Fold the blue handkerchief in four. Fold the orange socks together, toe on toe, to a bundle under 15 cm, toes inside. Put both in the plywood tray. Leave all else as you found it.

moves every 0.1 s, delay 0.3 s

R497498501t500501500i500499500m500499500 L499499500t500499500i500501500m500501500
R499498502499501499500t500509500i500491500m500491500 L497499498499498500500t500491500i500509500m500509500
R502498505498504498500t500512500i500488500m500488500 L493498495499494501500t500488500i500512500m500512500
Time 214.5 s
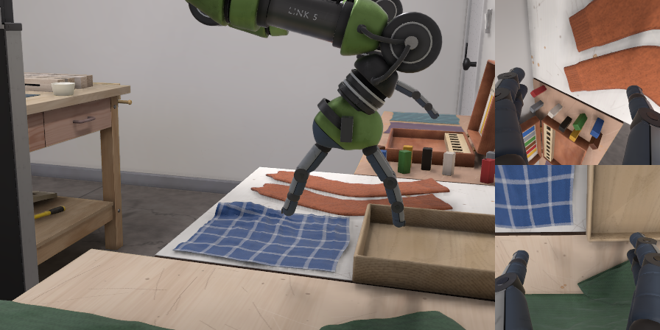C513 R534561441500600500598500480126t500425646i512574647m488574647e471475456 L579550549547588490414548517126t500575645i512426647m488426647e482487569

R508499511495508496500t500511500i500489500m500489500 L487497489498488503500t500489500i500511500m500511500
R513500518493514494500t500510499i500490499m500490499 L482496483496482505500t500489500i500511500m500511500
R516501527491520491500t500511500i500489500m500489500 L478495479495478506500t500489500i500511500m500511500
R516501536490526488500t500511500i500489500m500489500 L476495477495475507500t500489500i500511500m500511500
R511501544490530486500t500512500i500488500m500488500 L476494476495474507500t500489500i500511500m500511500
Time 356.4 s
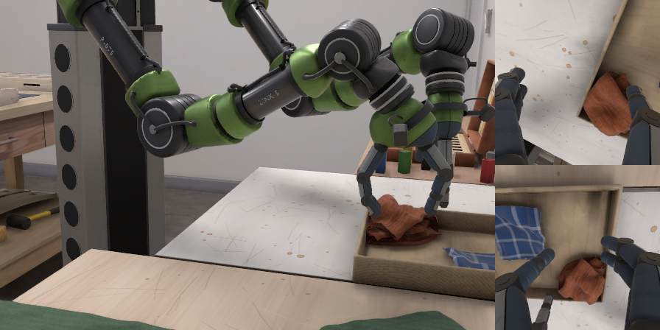C513 R556561450509600497402509519059t500461645i512538647m488538647e468543500 L581560493504596527493527404126t500575646i512426647m488426646e531533560

R472480474496497488500 L487474486486502503500
R480485482497498492500 L491481490490501502500
R489491490498498495500
hold
hold
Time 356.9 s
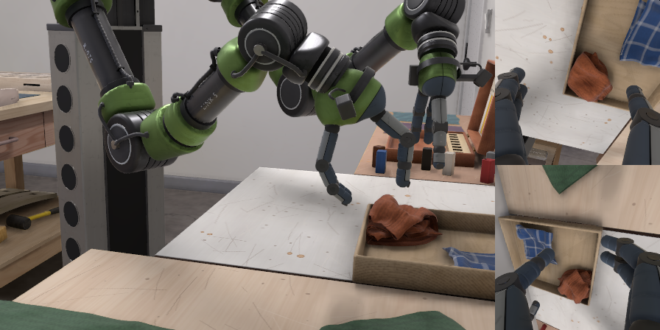C513 R541550436532594490406533511059t500461645i512538647m488538647e455548495 L575547485501600505490505401126t500575646i512426647m488426646e532533560

hold
hold
R494498502t500491500i500508500m500508500 L496497507
R488496503t500483500i500517500m500517500 L493495515
R476492506501500501500t500481500i500519500m500519500 L487492528500499500500
R467488508501500502500 L482489538500498500500
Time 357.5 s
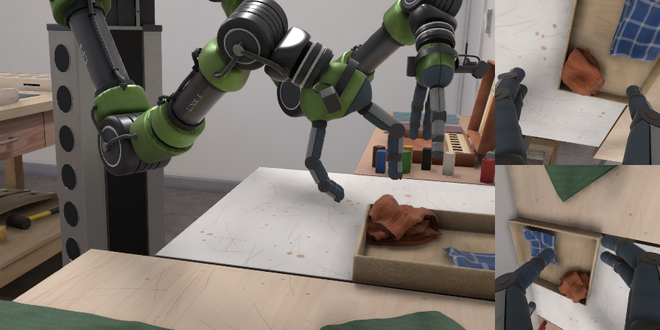C513 R539548433536593489408537509059t500461645i512538647m488538647e453549494 L574544484500600500489500401126t500575646i512426647m488426646e532533560

R460486510t500494500 L479487546500498500500
R460486510500500502500 L478486547500498500500
R466489509500500502500 L482489540500498500500
R476492506 L486492529
R486495504 L492496517
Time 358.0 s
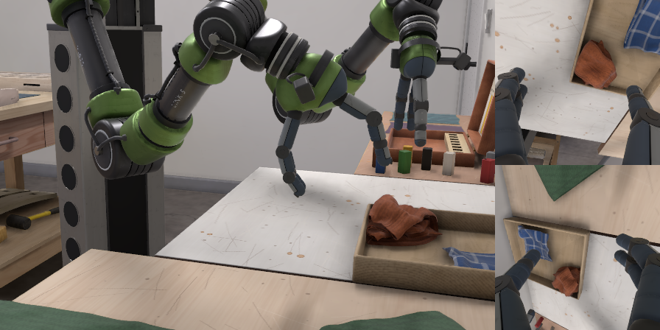C513 R529545435535593490407536509099t500441645i512557647m488557647e449551495 L569541495500600500491500400126t500575646i512426647m488426646e529540565

R493498502501500501500
hold
R499499501
hold
hold
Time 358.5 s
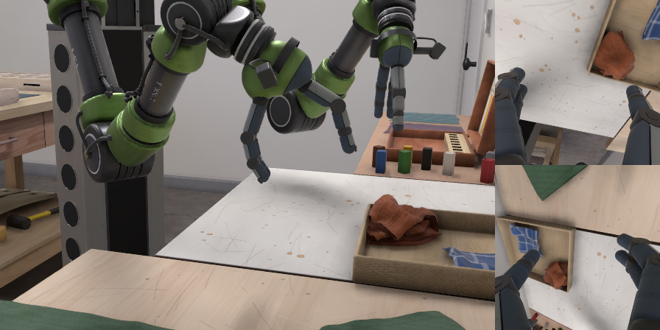C513 R519542437533594490407534509100t500441646i512558647m488558647e445553496 L564538506501600499492500400126t500575646i512426647m488426646e527544570

hold
hold
hold
hold
hold
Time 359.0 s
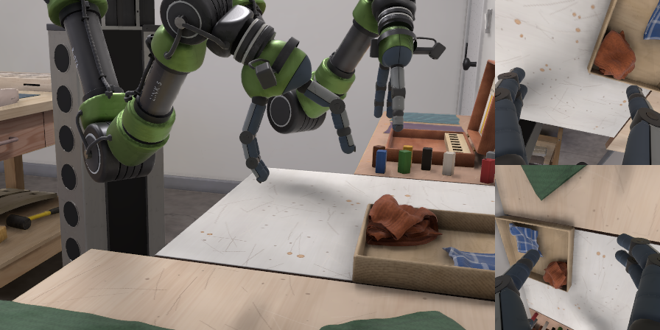C513 R519542437533594490406534509100t500441646i512558647m488558647e445553496 L564538506500600500492500400126t500575646i512426647m488426646e527544570

hold
hold
hold
hold
hold
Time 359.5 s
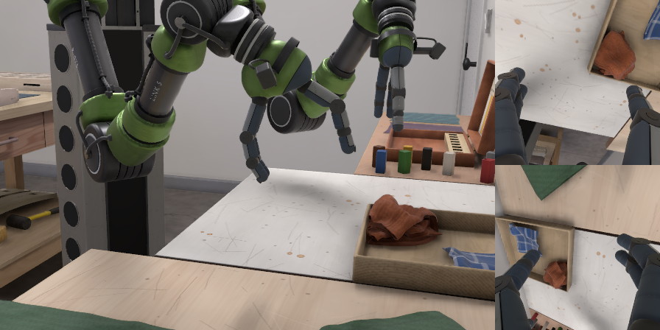C513 R519542437533594490406534509100t500441646i512558647m488558647e445553496 L564538506500600500492500400126t500575646i512426647m488426646e527544570

done
